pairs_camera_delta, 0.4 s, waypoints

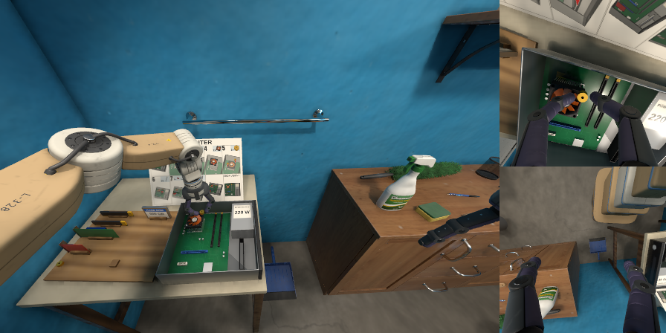R 393 138 292, 0 80 60, -99 -7 9, 126, tips 0 -74 146, 0 74 147. L -190 175 657, 0 80 60, 93 -23 30, 22, tips 0 19 146, 0 -19 147. Base. Camera 1396, 0 -80 -61

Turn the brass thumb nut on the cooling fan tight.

R: position x=+0 y=+0 z=+0 rotation rx=+0.1 ry=+0.0 rz=+0.0 index index_x=+0 index_y=+0 index_z=+0 | L: position x=+0 y=+0 z=+0 rotation rx=-0.1 ry=-42.7 rz=-32.4 grip=-1 thumb thumb_x=+0 thumb_y=+0 thumb_z=+0 index index_x=+0 index_y=+0 index_z=+0
